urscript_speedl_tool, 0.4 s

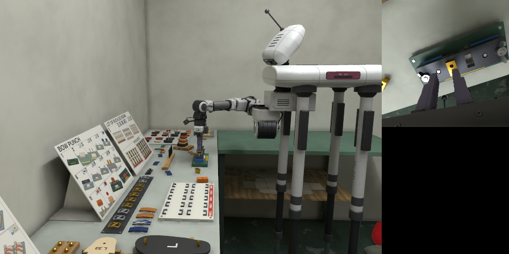R 47 422 1664, -1 100 0, 22 0 98, 24. Base. Camera 516, 0 18 98, 100 1 0

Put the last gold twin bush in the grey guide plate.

speedl(in_tool([-0.042, -0.239, -0.019, 0.02, -0.02, 1.16]), a=5)
rq_move(179)
set_base([0.000, 0.000, 0.000])
